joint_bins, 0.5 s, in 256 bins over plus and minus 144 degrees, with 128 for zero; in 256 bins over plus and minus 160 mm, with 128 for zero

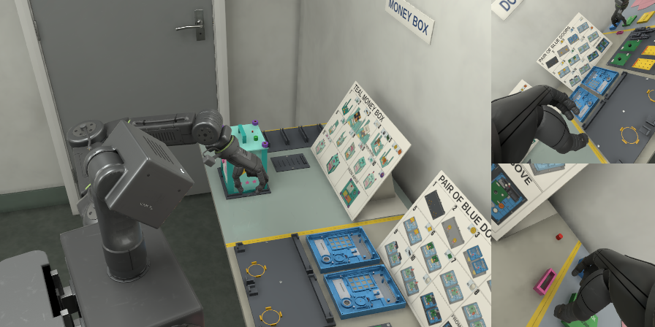R joints 86 39 -118 70 53 -47 69, 651 -318 45, -4 -17 -98, 97 -24 0, 34, tips 13 7 104, 13 71 105, 5 37 63, -8 34 55, -18 32 50. L joints 119 92 -109 124 92 -61 5, 431 329 265, 0 -1 -100, -88 48 -1, 30, tips 13 -18 104, 20 -60 105, 5 -60 105, -8 -34 56, -18 -33 50. Torso joints 738. Base. Camera -30 -626 1092, 35 74 -58, 90 -44 -2

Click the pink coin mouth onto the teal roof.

124 122 127 121 128 130 131 109 128 128 128 128 128 128 128 128 128 128 128 128 128 128 128 128 128 128 128 128 128 128 94 128 128 128 128 128 128 128 128 128 128 128 128 128 128 128 130 128 128 128
